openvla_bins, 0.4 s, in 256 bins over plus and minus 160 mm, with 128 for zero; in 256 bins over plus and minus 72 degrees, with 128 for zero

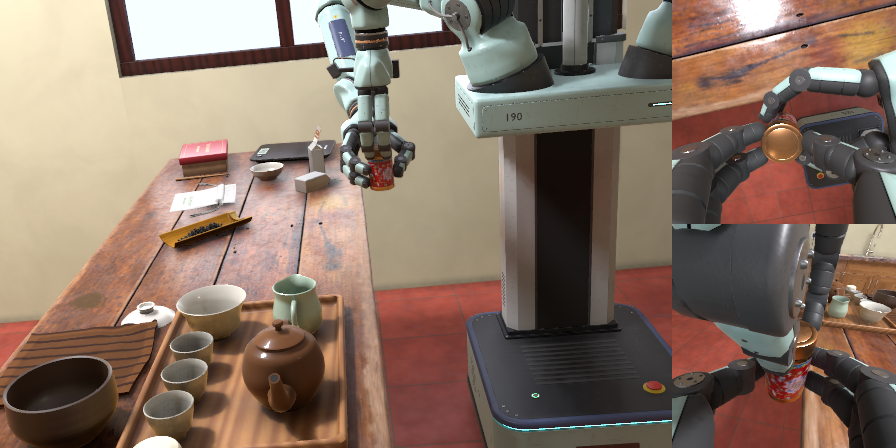R 87 -101 1406, 15 66 -74, -99 13 -9, 38, tips 0 -28 175, 15 31 178, -15 32 178. L 80 -149 1386, 9 94 34, 15 -35 92, 36, tips 0 30 177, 15 -29 177, -15 -28 177. Camera 507, -9 -94 -34

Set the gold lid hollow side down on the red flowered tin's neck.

128 128 128 128 128 128 39 128 128 128 128 128 128 128 128 128 128 129 127 134 194 152 35 128 128 128 128 128 128 128 128 128
